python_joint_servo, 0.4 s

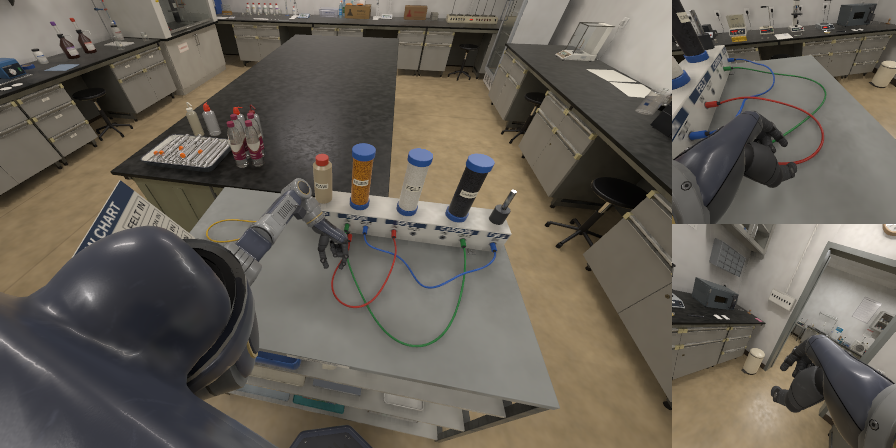R joints 80 15 -49 124 -62 -108 64, 198 -540 261, -11 -54 -84, -56 -66 50, 15, tips 15 26 124, 15 69 126, 7 43 74, -10 40 66, -22 39 59. L joints 56 50 -52 44 82 -100 -64, 440 339 53, -44 -32 -84, -59 81 0, 16, tips 15 -26 125, 15 -69 125, 7 -44 74, -10 -40 66, -21 -39 59. Torso joints 751. Base. Head 39 46. Camera 96 51 693, 54 44 -72, 63 -78 0
right.servo_j([1.404, 0.254, -0.856, 2.166, -1.081, -1.888, 1.122])
right.gripper.move(0.015)
right.move_thumb(0.015, 0.026, 0.124)
right.move_index(0.015, 0.069, 0.126)
right.move_middle(0.007, 0.043, 0.074)
right.move_ring(-0.010, 0.040, 0.066)
right.move_little(-0.022, 0.039, 0.059)
left.servo_j([0.972, 0.868, -0.912, 0.761, 1.429, -1.751, -1.119])
left.gripper.move(0.016)
left.move_thumb(0.015, -0.026, 0.125)
left.move_index(0.015, -0.069, 0.125)
left.move_middle(0.007, -0.044, 0.074)
left.move_ring(-0.010, -0.040, 0.066)
left.move_little(-0.021, -0.039, 0.059)
torso.move(0.751)
base.move(0.000, 0.000, 0.000)
head.move(0.679, 0.802)

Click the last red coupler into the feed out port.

right.gripper.move(0.016)
right.move_thumb(0.015, 0.025, 0.125)
right.move_little(-0.021, 0.039, 0.060)
left.servo_j([1.003, 0.831, -0.917, 0.806, 1.413, -1.739, -1.103])
left.gripper.move(0.007)
left.move_thumb(0.016, -0.032, 0.125)
left.move_index(0.015, -0.064, 0.125)
left.move_middle(0.006, -0.044, 0.075)
left.move_little(-0.022, -0.039, 0.059)
